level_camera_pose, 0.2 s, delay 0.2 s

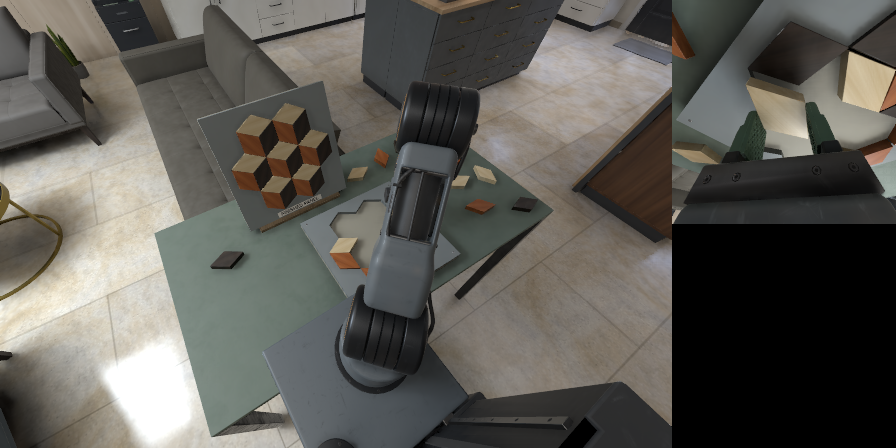R 191 695 539, -1 100 0, 1 0 -100, 51. Base. Camera 1600, 0 82 57, 100 0 0
R548674385499600500501500400051 B500500500

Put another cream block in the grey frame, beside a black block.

R549674385499600500502500400048
